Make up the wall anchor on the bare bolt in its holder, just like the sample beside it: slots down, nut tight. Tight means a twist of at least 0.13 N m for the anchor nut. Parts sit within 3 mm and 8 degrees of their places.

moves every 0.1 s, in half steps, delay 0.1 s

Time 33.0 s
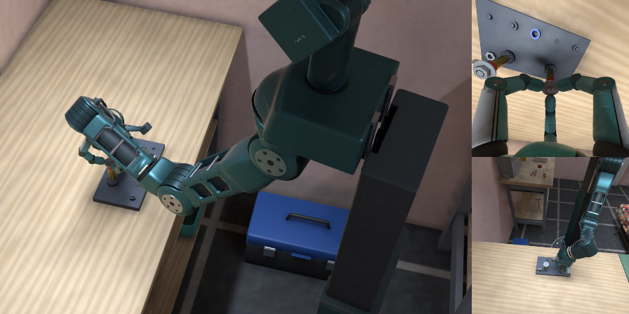C549 R444834531500600500457500410023t500480636i517510636m482510636e490798484

R500502500
hold
Rt500502499i498498499m503498498
Rt500501500i499499500m501499500
Rt500499500i501500500m499500500
Rt500498500i501501500m499501500
Rt500497500i502501500m498501500
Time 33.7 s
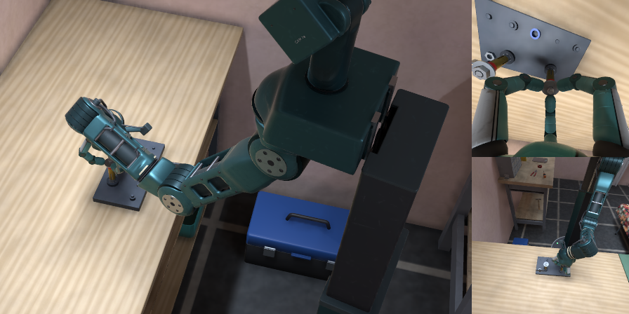C549 R444834531500600500457500410024t500480636i517510636m482510636e490798484

R500500500t500497500i503502500m497502500
Rt500496500i504502500m496502500
hold
hold
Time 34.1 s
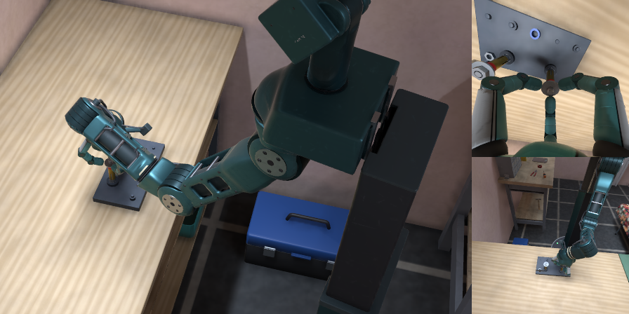C549 R444834531500600500457500410031t500476636i520512636m479512636e490798484

Ri501501500
R500496500
R500482500
R500468500
R500458500
